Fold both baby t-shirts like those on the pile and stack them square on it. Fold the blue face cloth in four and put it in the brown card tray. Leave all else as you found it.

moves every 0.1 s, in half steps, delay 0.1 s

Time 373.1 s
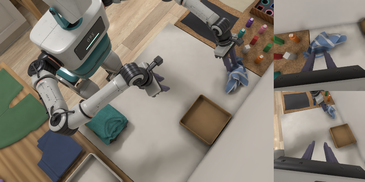C569 R509718336542588520544500410040e418682288 L598761374539587468437500423030e516695445

hold
hold
L500500500500500500492
hold
hold
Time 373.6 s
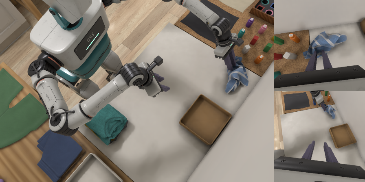C569 R509718336542588520544500410040e418682288 L598761374539587468437500423022e516695445

hold
L500500500500500500491
hold
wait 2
L500500500500500500496
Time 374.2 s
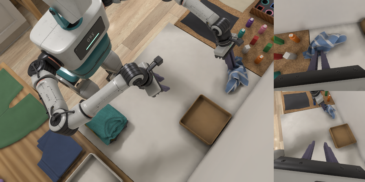C569 R509718336542588520544500410040e418682288 L598761374539587468437500423013e516695445

hold
L500502500500500500497
hold
L500502500500500500506
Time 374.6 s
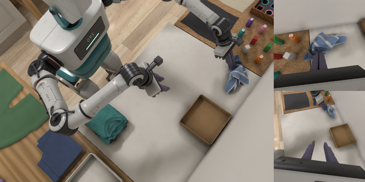C569 R509718336542588520544500410040e418682288 L598761373539586468437500423002e516695445

hold
hold
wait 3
L500500500500500500495
hold
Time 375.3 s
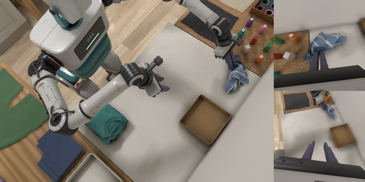C569 R509718336542588520544500410040e418682288 L598761373539586468437500423007e516695445

hold
hold
hold
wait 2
L491488494
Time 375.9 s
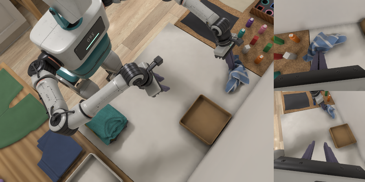C569 R509718336542588520544500410040e418682288 L598761373539586468437500423002e516695445

L482476485
L476470484
L474468485e496468505
L471466487e495466508
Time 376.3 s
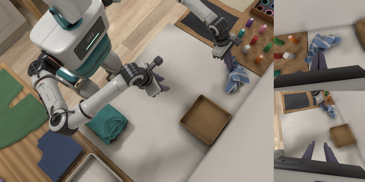C569 R509718336542588520544500410040e418682288 L594756371539586468437500423002e516692446

L468464487501500502500
L468464489502504503500
L465462489503510505500
L461458491504512507500
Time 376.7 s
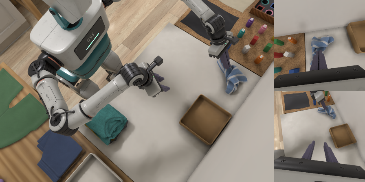C569 R509718336542588520544500410040e418682288 L587748368537587468435500424002e515686448

L459458495506512506500
L456456494506512506500
L454454498506512506500
L451452500506512506500
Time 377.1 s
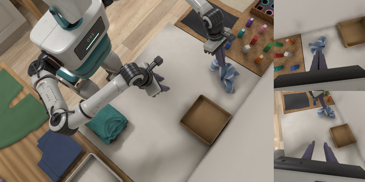C569 R509718336542588520544500410040e418682288 L578739367531590469429500430002e513680449

L453454501503510505500
L471470499502506503500
hold
L500500500
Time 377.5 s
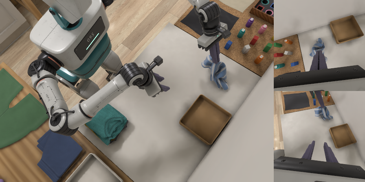C569 R509718336542588520544500410040e418682288 L570731367527591469424500435002e512676451

hold
hold
hold
hold
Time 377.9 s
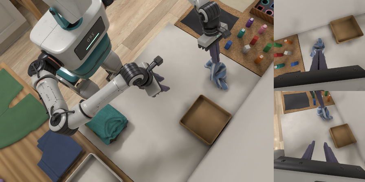C569 R509718336542588520544500410040e418682288 L570731367526591469424500434002e512676451

hold
hold
hold
hold
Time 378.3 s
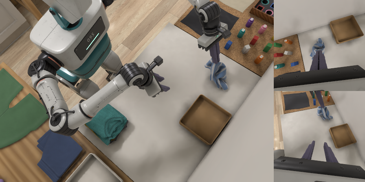C569 R509718336542588520544500410040e418682288 L570731367527591469424500434002e512676451

hold
hold
hold
hold
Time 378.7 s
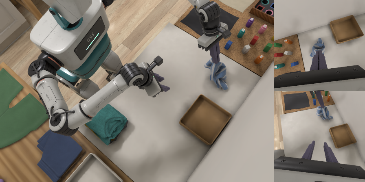C569 R509718336542588520544500410040e418682288 L570731367527591469425500434002e512676451

hold
hold
hold
hold
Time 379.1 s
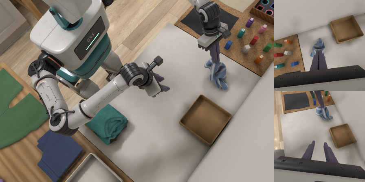C569 R509718336542588520544500410040e418682288 L570731367527591469425500434002e512676451

hold
hold
hold
hold
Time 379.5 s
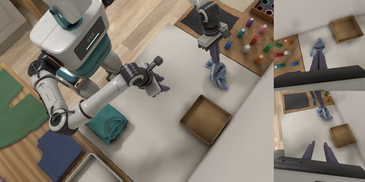C569 R509718336542588520544500410040e418682288 L570731367527591469425500434002e512676451

hold
hold
R497500499 L497496499
R484506493 L480472498
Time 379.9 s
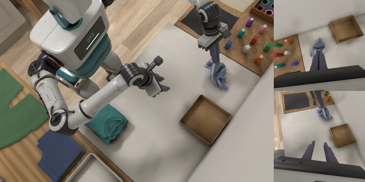C569 R509718336542588520544500410040e418682288 L570731367527591469425500434002e512676451

R473510486 L462446495
R467510485 L455436495
R468510487 L456438497
R471512487 L459442495
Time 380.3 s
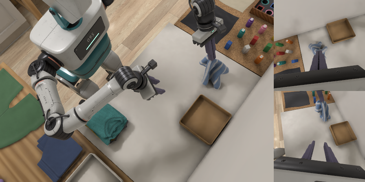C569 R503720333542588520544500410040e413683284 L562720366527591469425500434002e510671452

R472510489 L459446495500502500500
R475510490504494495500 L462450495501504502500
R476510491505488490500 L466450498501504502500
R478510490507486489500 L466452495501506502500
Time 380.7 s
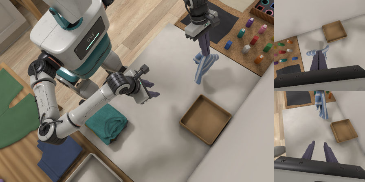C569 R497723331544587523546500411040e406686280 L553708365526592469423500436002e507665453

R479508492507484489500 L465456496503506501500e484474493
R480508494508484490500 L467458497504506502500e483474492
R481508495508486490500 L470458497502506503500
R485508498507486489500 L472462496501506502500
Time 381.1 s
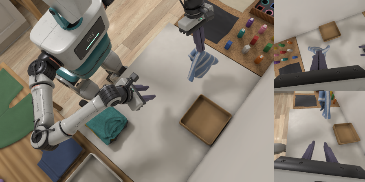C569 R493724329548582532555500416040e397692276 L547699365524592470421500438002e504660451

R486508497507486489500 L475466497501506502500
L483480499
R497500499502498499500
R501500502
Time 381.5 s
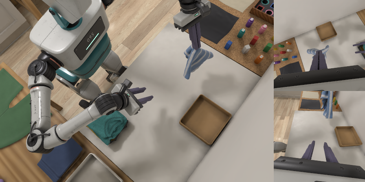C569 R490726328550577540562500422040e390697274 L541692364522593470419500442002e502657450

hold
R499500498500500500500
R500500500
hold
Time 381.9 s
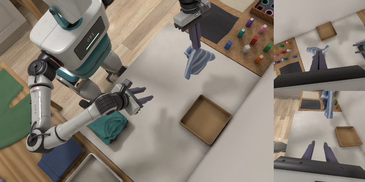C569 R490726328550577540562500422040e390697274 L542692364522593469419500442002e502657450

hold
hold
hold
hold
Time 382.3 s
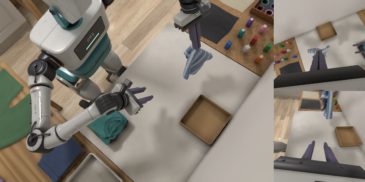C569 R490726329550577540562500422040e390697274 L542692364522593469419500441002e502657450

hold
hold
hold
hold
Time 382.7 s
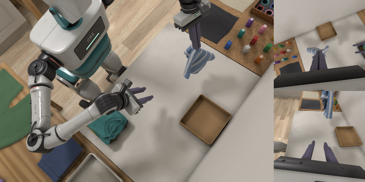C569 R490726329550577540562500422040e390697274 L542692364522593469419500441002e502657450

hold
hold
hold
hold
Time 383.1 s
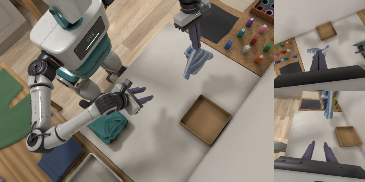C569 R490726329550577540562500422040e390697274 L542692364522593469419500441002e502657450

hold
hold
hold
hold
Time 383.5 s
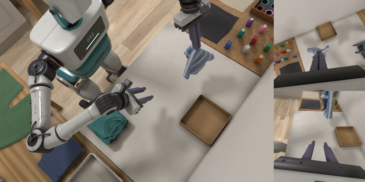C569 R490726329550577540562500422040e390697274 L542692364522593469419500441002e502657450

hold
hold
hold
hold
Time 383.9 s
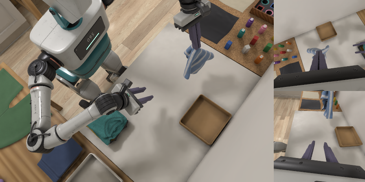C569 R490726329550577540562500422040e390697274 L542692364522593469419500441002e502657450

hold
hold
hold
hold
hold
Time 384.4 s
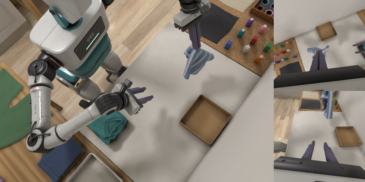C569 R490726329550577540562500422040e390697274 L542692364522593469419500441002e502657450

hold
hold
hold
R511496510501512497500
R522492520500526493500
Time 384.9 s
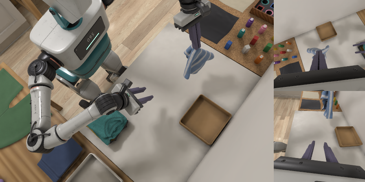C569 R490726329550577540562500422040e390697274 L542692364522593469419500441002e502657450

R525490525500532493500
R525492525502532492500
R525492525502532492500
R524492523500532493500
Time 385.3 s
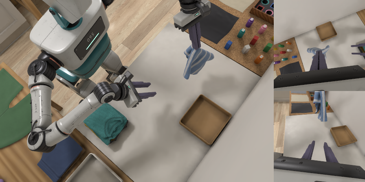C569 R495724333562573528544497410040e393694274 L542692364522593470419500441002e502657450

R524490523500532493500
R524492523502532492500e538474516
R525492525502532492500
R525490525502532492500
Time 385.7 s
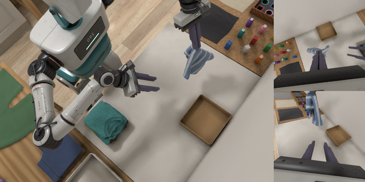C569 R500723338570570514524496403040e401689277 L542692364522593470419500441002e502657450

R525490525502532492500
R524492523502532492500
R524492523502532492500
R524490523500532493500
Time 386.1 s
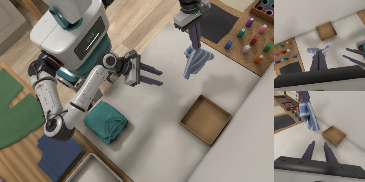C569 R506720344576565495496497400040e414685285 L542692364522593470419500441002e502657450

R525490525500532493500
R525492525501532490500
R524492523501532490500
R523492521500528493500
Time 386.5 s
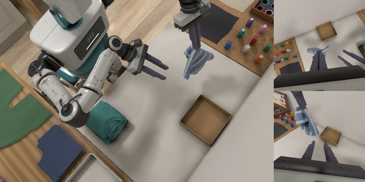C569 R511719349577561479475498403040e428680297 L542692364522593470419500441002e502657450

R513494513500518496500
R503498505
hold
hold
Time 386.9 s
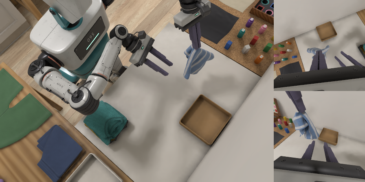C569 R515717352575557466458500409040e435679306 L542692364522593469419500441002e502657450

hold
hold
hold
hold
hold
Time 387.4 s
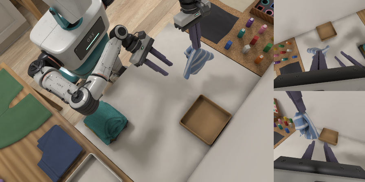C569 R515717352575557466459500409040e435679306 L542692364522593469419500441002e502657450

hold
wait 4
R496502500500488500500 L500500500501514497500
R491502501500476500500 L500502500503528493500
R490502499500470500500 L499502498503532493500
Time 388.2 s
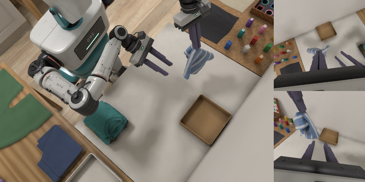C569 R514717352576557469462500407040e434679304 L542692364521593469417500445002e502657450

R491502501500470500500e459508453 L497502499503532493500
R489502502500472500500 L498502501501532494500
R489504502500472500500 L500502500501534494500
R491504501501472502500 L500502500503534493500
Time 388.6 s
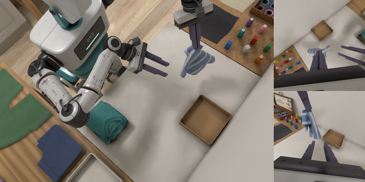C569 R512718353581557486483499401040e425681294 L541692364518592466406506467002e503659451

R491502501503472501500 L497502499503532493500
R489502502502472499500 L498502501503532493500
R488504500500472500500 L500502500503532493500
R489504502498470501500 L499502498503532493500
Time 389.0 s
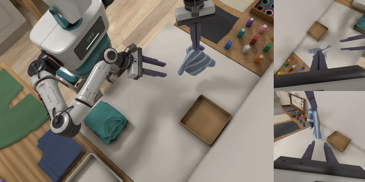C569 R510718353582557502502500400040e416686286 L541693364514592464401511489002e505661451

R491504501500470500500 L497504499503532493500
R491502501500472500500 L497502499501532494500
R489502502500472500500e462506481 L498500501502532496500
R489504502500472500500 L498502501504532495500
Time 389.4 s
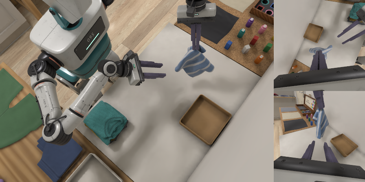C569 R507719353579557522527500404040e408690280 L541693364509592462403516517002e506663451

R490504499500472500500 L499504498503532493500
R490504499501472502500 L499502498502532492500
R491502501500472500500 L498502501503532493500
R489502502500470500500 L500502500503532493500
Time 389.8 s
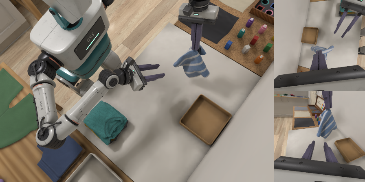C569 R505720353572558538546500411040e401692277 L540694364504593463411520540002e506664448

R491504501500470500500 L500502500503532493500
R491504501500472500500 L498502501503532493500
R489504502500472500500 L498502501503532493500
R489502502499472498500 L500502500501532494500
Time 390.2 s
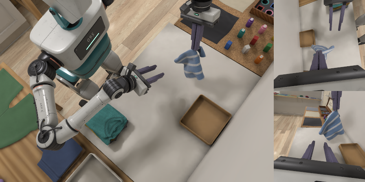C569 R503721353562557553565500424040e400697276 L540694364499594465424523561002e507665445

R489502502499472498500 L499502498501530494500
R494502501500482500500 L497502499502518496500
L500500500502506499500
hold
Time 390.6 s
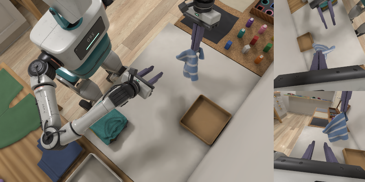C569 R501721353552557563577500436040e402701276 L540695364496594466438524575002e507666443

hold
hold
hold
hold
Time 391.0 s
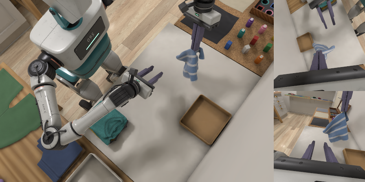C569 R501721354552557564578500437040e402701277 L540695364496594467439524576002e507666442

hold
hold
hold
hold
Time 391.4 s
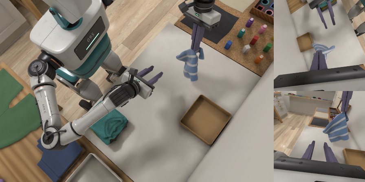C569 R501721354552557564578500437040e402701276 L540695364496594467439524576002e507666442

hold
hold
hold
hold
